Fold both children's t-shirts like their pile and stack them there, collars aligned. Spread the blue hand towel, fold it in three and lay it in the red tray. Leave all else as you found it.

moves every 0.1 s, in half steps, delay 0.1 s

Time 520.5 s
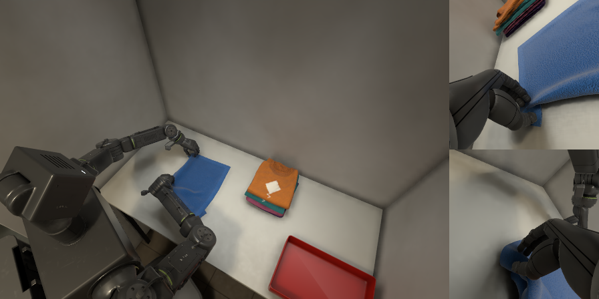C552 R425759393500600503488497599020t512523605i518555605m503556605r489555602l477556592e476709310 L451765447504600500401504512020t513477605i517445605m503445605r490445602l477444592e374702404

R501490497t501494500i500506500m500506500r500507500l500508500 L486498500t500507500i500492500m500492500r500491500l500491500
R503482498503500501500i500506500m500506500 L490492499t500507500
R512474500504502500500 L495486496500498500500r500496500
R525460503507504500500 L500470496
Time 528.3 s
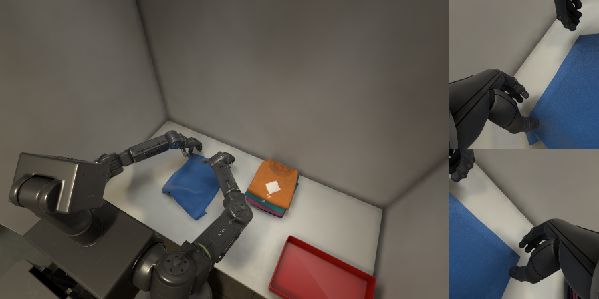C552 R496756425501600503536497593033t513516605i518562605m503562605r489563602l477565592e506698329 L457757445502600502428503431034t513484605i517437605m503437605r490437602l476435592e376706387

R505524504502506499500 L501524497500482500500
R503514501 L501514497
R501506497
hold
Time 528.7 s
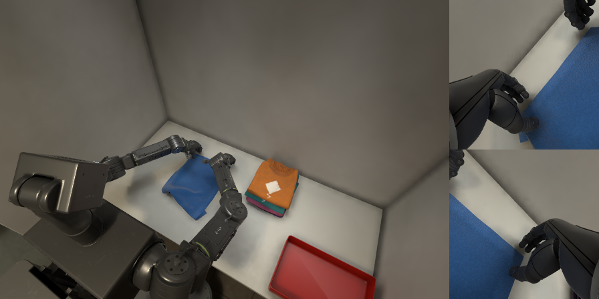C552 R497761426501600503539496592033t513516605i518562605m503562605r489563602l477565592e502699330 L458761445502600502437503423034t513484605i517437605m503437605r490437602l476435592e378708385

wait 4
L499498498
hold
hold
R498502497 L499502498
R498506497 L498506497500498500500
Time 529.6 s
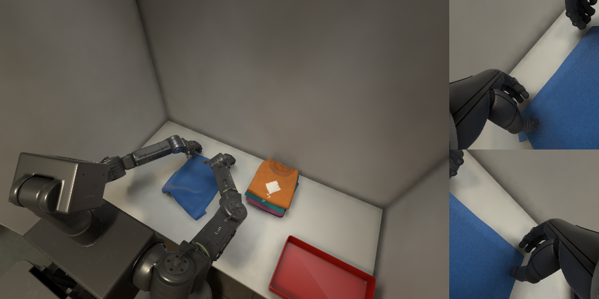C552 R497761426501600504539496592033t513516605i518562605m503562605r489563602l477565592e502699330 L457761445502600502437503423034t513484605i517437605m503437605r490437602l476435592e379708385

R498512497498502501500 L500512496
R497516495 L500516493499496503500
R497518495498502501500 L500518493499496503500
R497518495 L502520492497496502500
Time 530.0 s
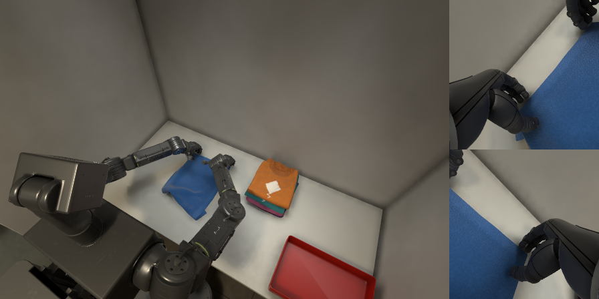C552 R497764426501600503540497592033t513516605i518562605m503562605r489563602l477565592e500700331 L457763445501600502438502421034t513484605i517437605m503437605r490437602l476435592e379709385

R497516495498502501500 L503516493
R497512495 L501512494498498501500
hold
hold
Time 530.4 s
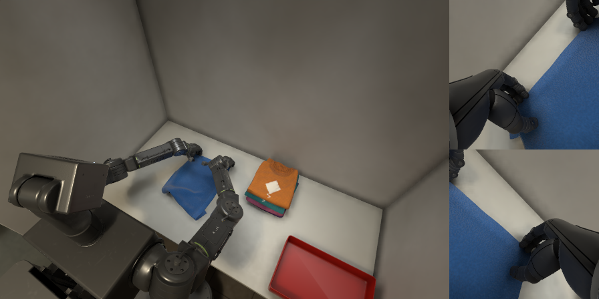C552 R496766426501600502541498591033t512517604i518562605m503562605r489563602l477565592e499700331 L458766444501600501439501421034t511484604i517437605m503437605r490437602l476435592e381709384

Lt502500500
Rt501498500
Lm500501500
Lt503501500
R500504496t501502500i500498500r500496500l500495500 Lt502498500i500502500r500505500l500504500
R499504494t501507499i500496499m500498499r500494500l500494500 L498504497t502493499i500504499m500502499r500506500l500506500
Rt502513498i500493499m500497500 L497504495t502486497i500507498m500503499
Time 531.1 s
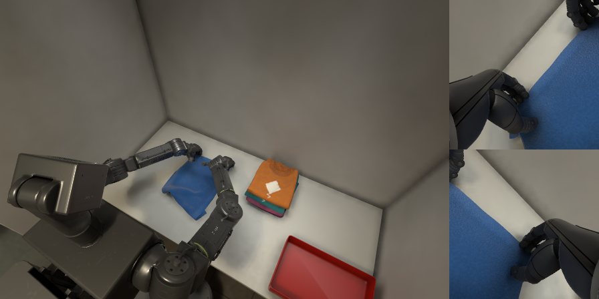C552 R496766425501600502541498591032t512517604i518562605m503563605r489562602l477564592e498700331 L458766444500600501439501420033t512483604i517438605m503438605r490438602l476436592e381709384

R499504494t502520495i500489498m500495499 L497504495t503479495i500511498m500505499l501503500
R499504494t502518495i500490498m500494499r500498500l500498500 L497504495t502482495m500505499r500502500l501502500
R497502492t501513496i500491498m500494499r500497500l500496500 L497502495t501488496i500507498m500505499r500503500l500503500
Rt501508497i500493498m500495499r500496500l500495500 L496500493t500493498i500506499m500505500r500504500l500505500
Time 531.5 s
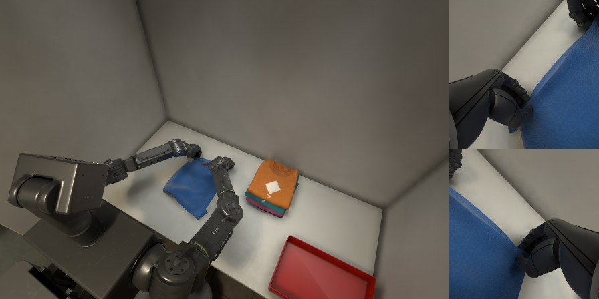C552 R496766425501600502541498591005t514536600i518552604m503556603r489556602l477558592e499701331 L457766443501600501439501420005t514463600i517448603m503443603r490444602l477442592e381710384

R499500491m500496500r500496500 Li500506499m500505500r500504500
R497500492t500508497i499492498m500496500r500497500l500497500 L497500495t500494498i500507499r500503500l500503500
R497502492i499491498r500497500l500497500 L495500496t500492497i500508498m500504499r500504500l500503500
Rt500509497m500497500 Ll500503500
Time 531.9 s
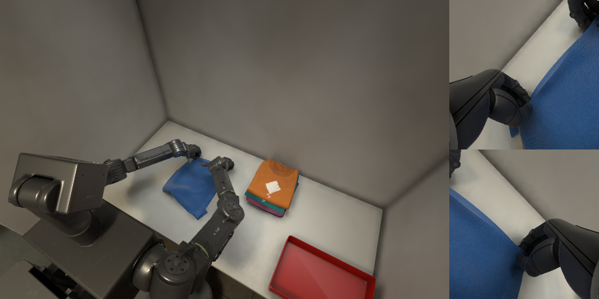C552 R495766424500600502541498591002t514537600i517552604m503552604r489551602l476553592e500701330 L457766443501600501439501420002t514463600i518449604m503448604r490448602l477446592e380710384

R500502493t501510496i500490497m500497499r500498500l500498500 L496502493t500491497i499509498m500504500r500503500l500503500
R500502493m500496499r500498500l500498500 Lt500491496i499509497r500502500
R499502491t501511496i500489497r500498500 L496502493t500490496i499510497m501503500r500502500l500502500
Lt501489495i500511496m501503499r500502500l500502500
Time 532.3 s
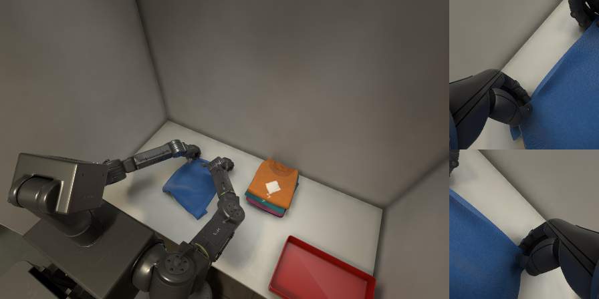C552 R495766424500600502541498591002t514537601i518552604m503551604r489549602l476550592e500702330 L457766442501600501439501420000t514463601i517449605m503450604r490452602l477450592e379710384

Rm501496499r500498500l501499500 Lm500503499
Rt500512495i499488496m501495499l501498500 Lm500504499r500502500l500502500
Rr500498500
Ri499487496 Lt500489495
Rt500513494l500499500
Rm500495498 Lt500488495
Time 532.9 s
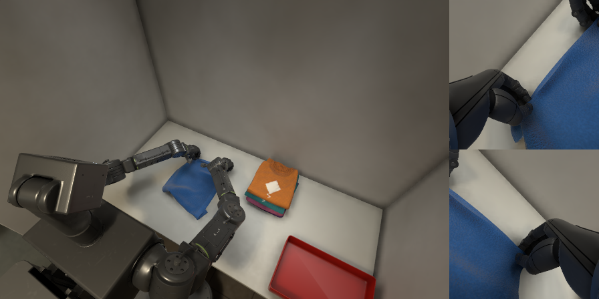C552 R495766423500600502541498591001t515537602i518552605m504550604r489546602l477548592e501702329 L456766442501600501439501420000t515462601i519449605m504451604r490454602l476453592e379711383

Rr500499500l500499500 Li498512496
Ri499487495
Li499512496
Rm500495498 Lm500504499r500501500l500501500
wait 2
R500498496 L498498497t500487494
R500494496499498498500e507492503 L498492497500502500500
R498482497502494499500e513490499 L498482497502504499500i499513495
R497472495503492498500e520488494 L498472497503504498500m500504498r500501500
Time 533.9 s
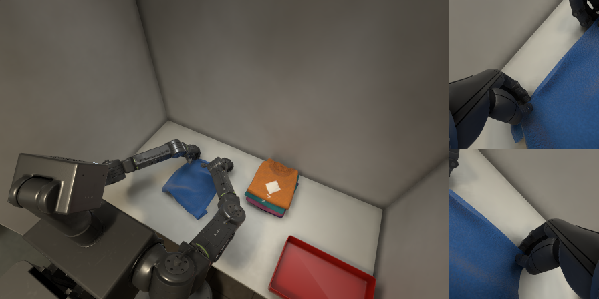C552 R495766423500600502541498591001t514537602i517551605m503550604r489545602l477547592e501702329 L456766442501600501439501420000t515462601i518449605m503452604r490455602l476454592e378711383

R496460493 L497460495505504497500
R496452490503494498500 L499452494505504497500
R495444489506496499500 L499444491507502496500e477486512
R498438485508498497500 L498438489507502493500
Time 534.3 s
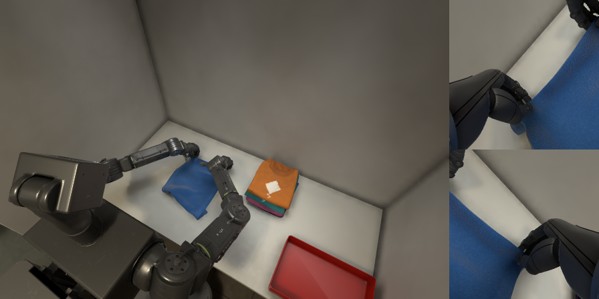C552 R494760423502600504537496593001t514537602i517551605m503549605r489545602l477547592e505700328 L456760442502600503437504422000t514462601i518449605m503452604r490456602l476454592e375710384

R497428480511500495500 L499430484509500492500
R497418473513500494500 L499420479511500491500
R496410467516500495500 L500410474513500490500
R497406464517500494500e546480469 L500406469514500489500
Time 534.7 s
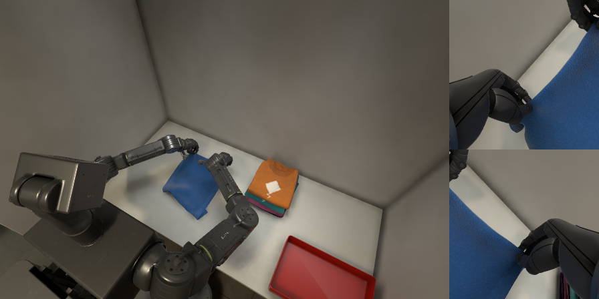C552 R494749420504599510536489593001t514537602i517551605m503550605r489545602l477547592e512698323 L456749440507599508437511423000t515462601i518449605m503452604r490456602l476454592e370708386

R499404465519500493500t501514494e543476471 L500404469516500488500
R500404467519500493500e540476473 L501404471516500488500
R501406468519500493500e535478476 L502404473516500488500
R500406469519500493500i500486495l500499500e531478478 L502406473515500486500
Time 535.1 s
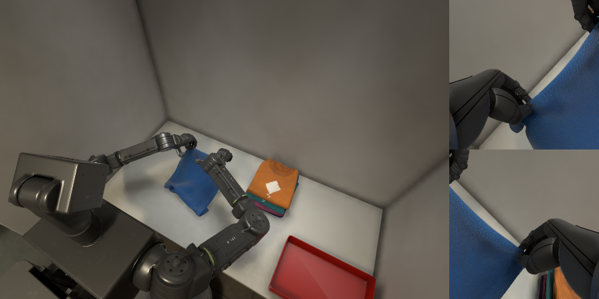C552 R494734415508598519535479591000t514538602i517551605m503550605r489545602l477547592e520695318 L456734436513598516438520424000t515462601i518449605m503452604r490456602l476454592e365706386

R501406471519500493500 L502406473515500486500
R503404470521500492500m501494498r500499500 L504406472517500485500
R504404469521500492500 L504404472519500486500
R504404469522500491500 L504402472519500486500
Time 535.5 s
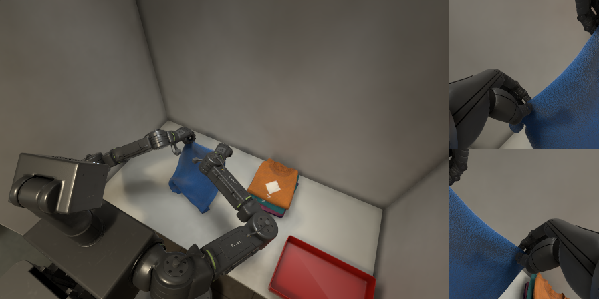C552 R494718411512594531534467588000t515538602i517552606m503550605r489545602l477546592e525691314 L457718432520595525441532426000t514462601i518449605m503452604r490456602l476454592e362704387

R505402471522500491500e524472482 L505402471519500486500
R505402471524500490500e524470482 L505400471520500483500
R508400471525500491500i499485495e523468483 L507400470522502482500
R508402471525500491500 L507402470522502482500
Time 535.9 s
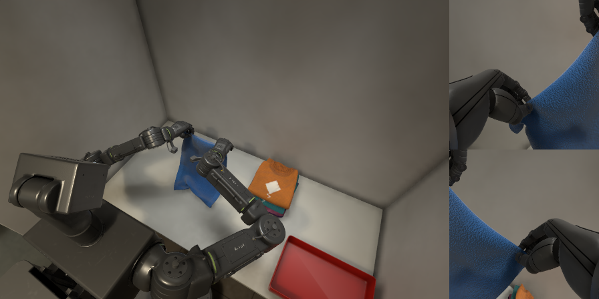C552 R495701406517589543532454583000t515538602i518552606m504550605r489544602l477546592e529687310 L458701428528589536444546431000t514461601i518449605m503452604r490456602l476454592e363703388

R507414474521500492500 L505414474519500486500
R504434481516500492500t501514493l500499500 L503434479514500489500e514486510
R503460489511500495500r500499500 L501460487m501504498e507490507
Le503492505
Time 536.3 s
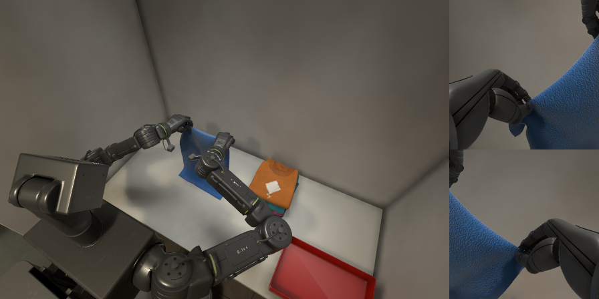C552 R497684402521580556529440575000t514538602i517552606m504550605r489544602l477546592e533682308 L459684423537580546449560438000t514461601i518449605m503452604r490456602l476454592e365701390

L501494497502500499500
hold
hold
Rm500493497 L498500497
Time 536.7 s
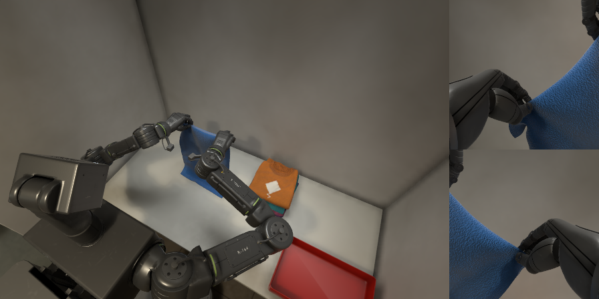C552 R497682402522579558528438573000t514538602i517552606m504550605r489543602l477545592e533682307 L460682423539579548450561439000t515461601i518449605m503452604r490456602l476454592e366700391

hold
hold
Ri500484494
L499498498
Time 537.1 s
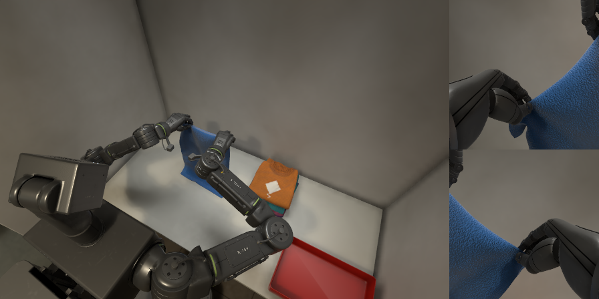C552 R497682402522579558528438573000t514538602i517552606m503549605r489543602l477545592e533682307 L460682422539579548450562439000t515461601i518449605m503452604r490456602l476454592e365700391

hold
hold
hold
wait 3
B495500500
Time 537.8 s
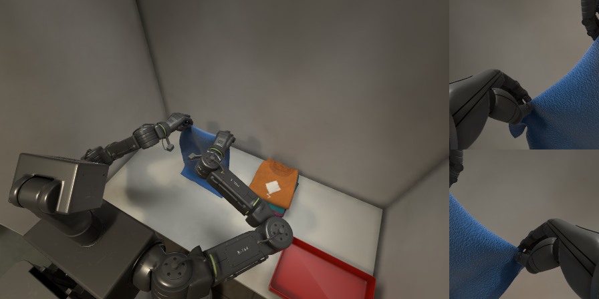C552 R497682402522579557528438573000t515538602i518552606m503549605r489543602l477545592e533682307 L460682422539579548450561439000t515461601i518449605m503452604r490456602l476454592e365700391

B486500500
B475499500
B465499500
B457499500
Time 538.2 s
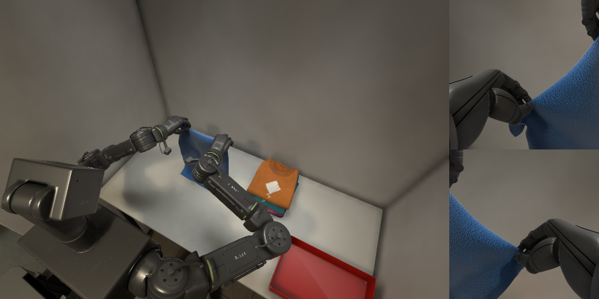C552 R494682396522579557528439574000t515538602i518552606m503549605r489543602l477545592e530682302 L457682417539579548450561439000t515461601i518449605m503452604r490456602l476454592e363700386

B449499500
R499498498 B442499500
B437499500
B434499500
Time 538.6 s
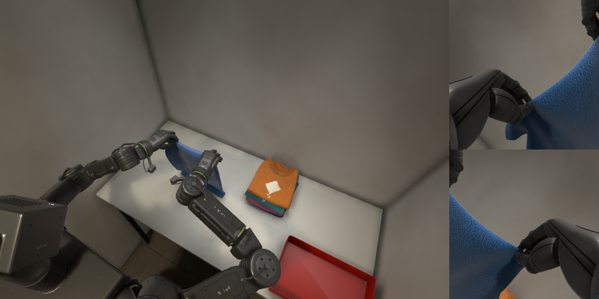C552 R483682376522579557529438573000t515538602i518552606m503549605r489543602l477545592e521682284 L446682396539579548450561439000t515461601i518449605m503452604r490456602l476454592e353700367

B431499500
B430499500
B431499500
B434498500
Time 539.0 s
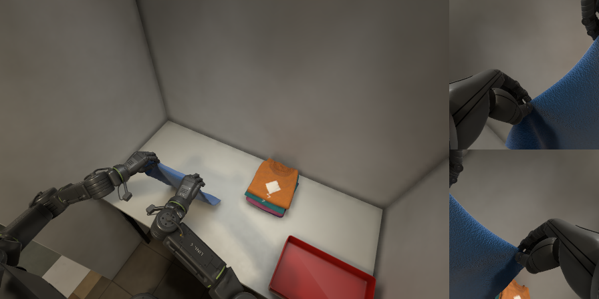C552 R469682349522579558528438573000t515538602i518552606m503549605r489543602l477545592e507682258 L431681370539579548450562439000t515461601i518449605m503452604r490456602l476454592e339700342

B438498500
B444499500
B451500500
B459499500
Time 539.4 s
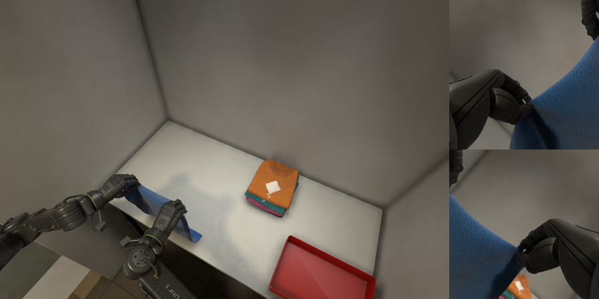C552 R457681327522579558529438573000t515538602i518552606m503549605r489543602l477545592e494682235 L419681347539579548450562439000t515461601i518449605m503452604r490456602l476454592e327700318

B467499500
B477500500
B487500500
hold
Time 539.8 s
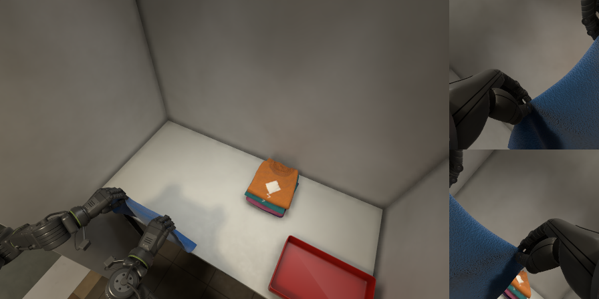C552 R451681315522579558528438573000t515538602i518552606m503549605r489543602l477545592e487682222 L413681336539579548450562439000t515461601i518449605m503452604r490456602l476454592e320700306

hold
hold
hold
hold
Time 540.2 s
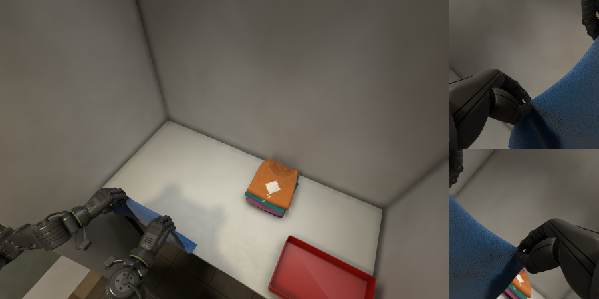C552 R451682316522579557529439574000t515538602i518552606m503549605r489543602l477545592e486682221 L414682337539579548450561439000t515461601i518449605m503452604r490456602l476454592e319700305

hold
hold
hold
hold
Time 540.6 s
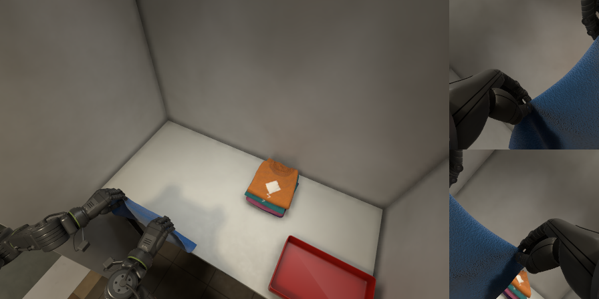C552 R451682315522579558528438573000t515538602i518552606m503549605r489543602l477545592e487682221 L413682336539579548450562439000t515461601i518449605m503452604r490456602l476454592e319700305

hold
hold
hold
hold
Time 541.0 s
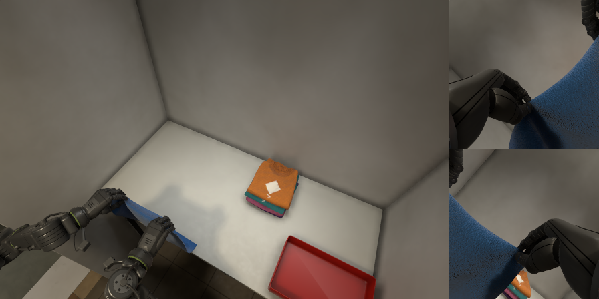C552 R451682316522579558528438573000t515538602i518552606m503549605r489543602l477545592e487682221 L413682336539579548450561439000t515461601i518449605m503452604r490456602l476454592e319700305

hold
hold
hold
hold
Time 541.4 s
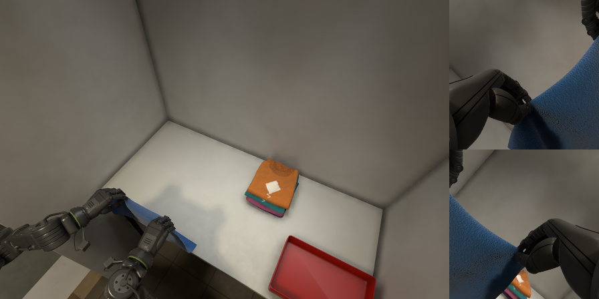C552 R451682316522579557528438573000t515538602i518552606m503549605r489543602l477545592e487682221 L413682336539579548450561439000t515461601i518449605m503452604r490456602l476454592e319700305

hold
hold
R499510494498500501500 L499510494498500501500
R499524491497500502500 L499524491497500502500
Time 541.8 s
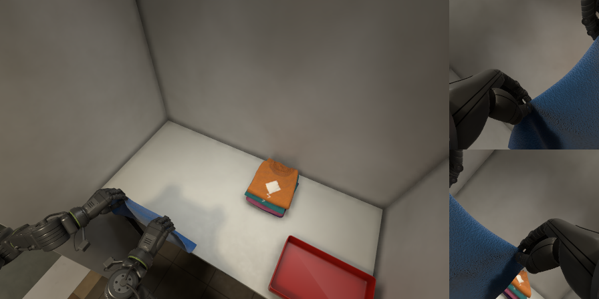C552 R451682316522579557528438573000t515538602i518552606m503549605r489543602l477545592e487682221 L413682336539579548450561439000t515461601i518449605m503452604r490456602l476454592e319700305

R500544488492500503500 L500546488493500504500
R500560486490500504500 L500560486493500507500
R500572486489500505500 L502570485491500508500
R500578486487500506500 L503576486489500509500
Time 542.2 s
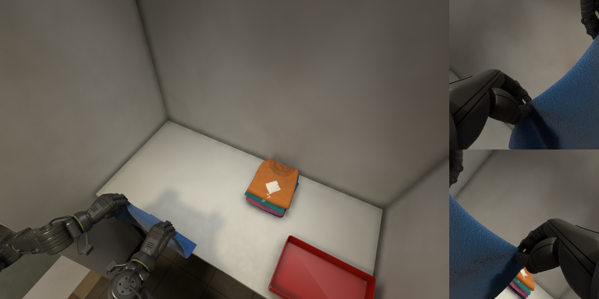C552 R451690314521582554530442576000t515538602i518552606m503549605r489543602l477545592e486685219 L413690335536582545448558437000t515461601i518449605m503452604r490456602l476454592e318702303

R501578490484500505500e497520488 L503580489489500509500
R500580493484500505500e496518490 L500582493487500510500
R501584497484500505500e494518494 L500584496487500510500
R502586499484500505500 L499586498486500511500
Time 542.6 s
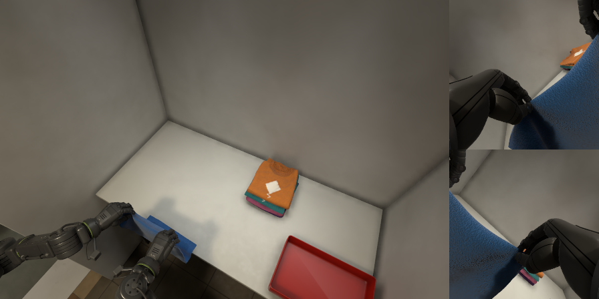C552 R451704312518587547531450581000t515538602i518552606m503549605r489543602l477545592e486689216 L414704333532586539445550433000t515461601i518449605m503452604r490456602l476454592e317707299

R500588500484500508500 L500586500486500511500
R500588500484500508500 L500588500486500511500e500514488
R500592500481500507500 L503590501486500511500e503512489
R501592502481500507500 L502594503484500512500
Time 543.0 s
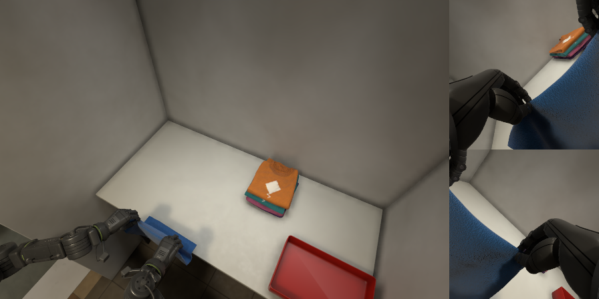C552 R451718312515591539533458585000t515538602i518551606m503549605r489543602l477545592e484693215 L414717333526591533443542430000t515461601i518449605m503452604r490456602l476454592e316710296

R500596504481500507500 L502596503484500512500
R503594505481500507500 L503596505484500512500
R503582505483500506500 L503582505486500511500
R503562505487500506500e489510512 L502564503489500509500
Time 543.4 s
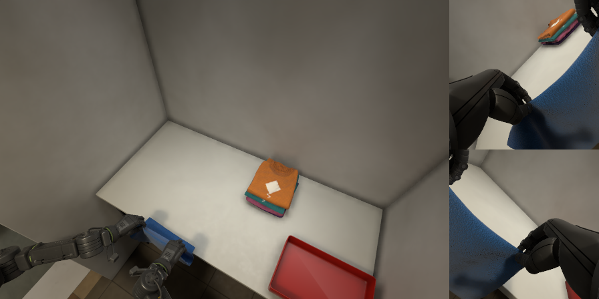C552 R451736313510596527535471589000t515537602i518551606m503549605r489543602l477545592e481698216 L414736334519596523440529426000t515461601i518449605m503452604r490456602l476454592e317713294

R501538502 L501536502493500507500
hold
hold
L499498498
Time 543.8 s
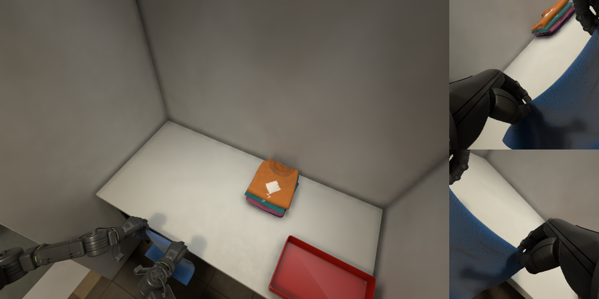C552 R452743314509597523535476590000t515537602i518551606m503548605r489543602l477545592e480699217 L414743334515597518439524425000t515462601i518449605m503452604r490456602l476454592e319714293

hold
hold
hold
hold
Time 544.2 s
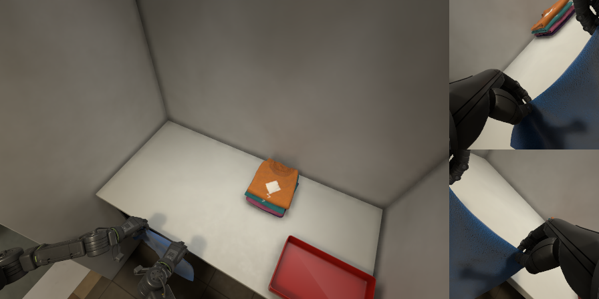C552 R452743313509597523535476590000t515537602i518551606m503548605r489543602l477545592e480699217 L414743334515597518439524425000t515461601i518449605m503452604r490456602l476454592e319714293

hold
R497498499
hold
hold
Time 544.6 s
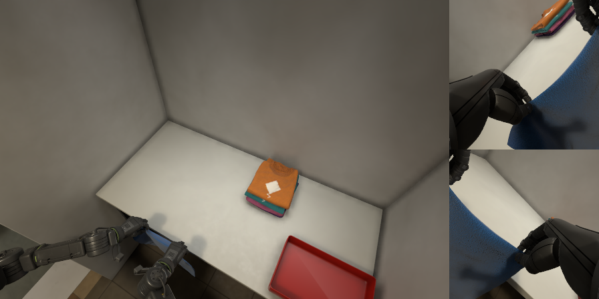C552 R452743314509597523535476590000t515537602i518551606m503548605r489543602l477545592e480699217 L414743334515597518439524425000t515462601i518449605m503452604r490456602l476454592e319714293

hold
hold
hold
hold
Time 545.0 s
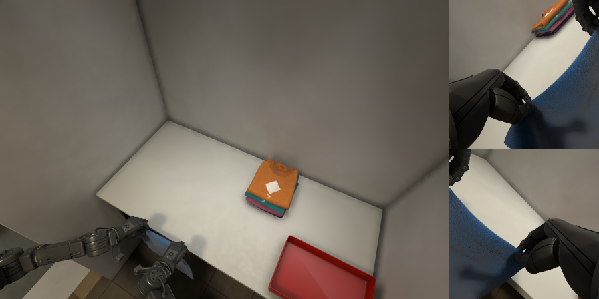C552 R451743314509597523535476590000t515537602i518551606m503548605r489543602l477545592e480699218 L414743334515597518439524425000t515462601i518449605m503452604r490456602l476454592e319714293

hold
hold
hold
hold
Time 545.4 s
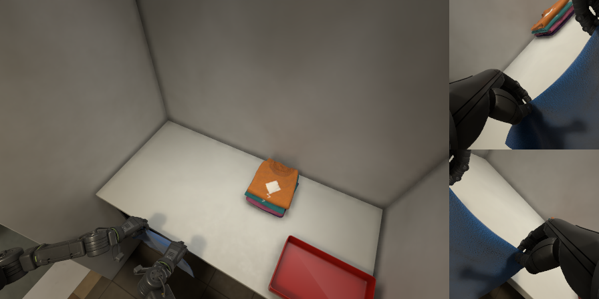C552 R451743314509597523535476590000t515537602i518551606m503548605r489543602l477545592e480699218 L414743334515597518439524425000t515462601i518449605m503452604r490456602l476454592e319714293

hold
hold
hold
hold
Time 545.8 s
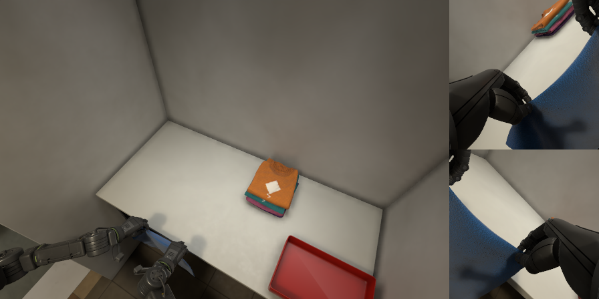C552 R451743314509597523535476590000t515537602i518551606m503548605r489543602l477545592e480699218 L414743334515597518439524425000t515462601i518449605m503452604r490456602l476454592e319714293

hold
hold
hold
hold
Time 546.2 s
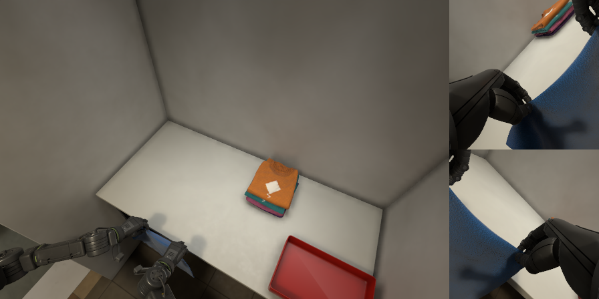C552 R451743314509597523535476590000t515537602i518551606m503548605r489543602l477545592e480699218 L414743334515597518439524425000t515462601i518449605m503452604r490456602l476454592e319714293

hold
hold
hold
hold
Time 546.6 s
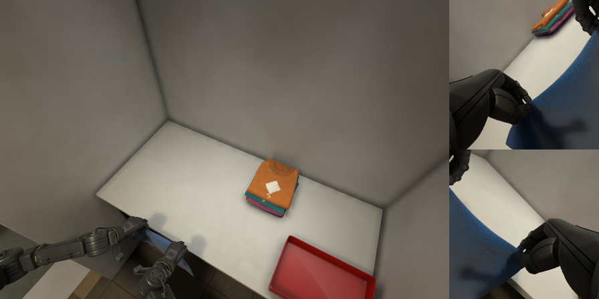C552 R451743314509597523535476590000t515537602i518551606m503548605r489543602l477545592e480699218 L414743334515597518439524425000t515462601i518449605m503452604r490456602l476454592e319714293

hold
hold
hold
hold
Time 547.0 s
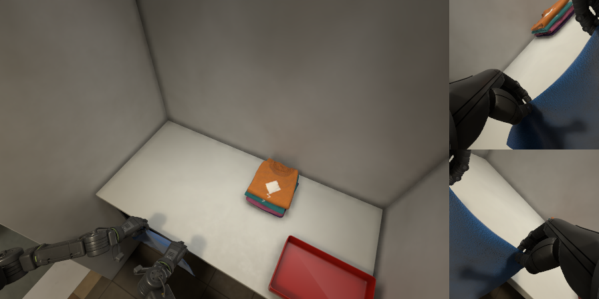C552 R451743314509597523535476590000t515537602i518551606m503548605r489543602l477545592e480699218 L414743334515597518439524425000t515462601i518449605m503452604r490456602l476454592e319714293

hold
hold
hold
hold
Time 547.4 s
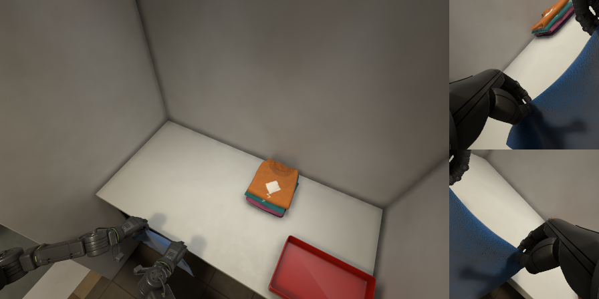C552 R451743314509597523535476590000t515537602i518551606m503548605r489543602l477545592e480699218 L414743334515597518439524425000t515462601i518449605m503452604r490456602l476454592e319714293

hold
hold
hold
hold
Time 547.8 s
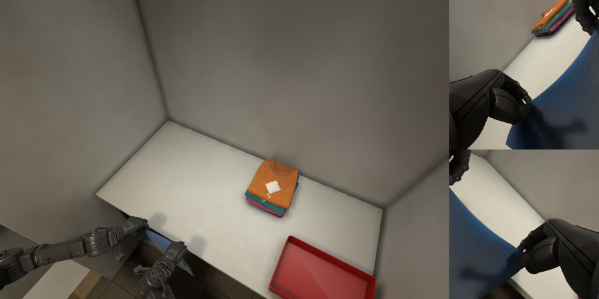C552 R451743314509597523535476590000t515537602i518551606m503548605r489543602l477545592e480699218 L414743334515597518439524425000t515462601i518449605m503452604r490456602l476454592e319714293

hold
B501500500
B506500500
B514500500
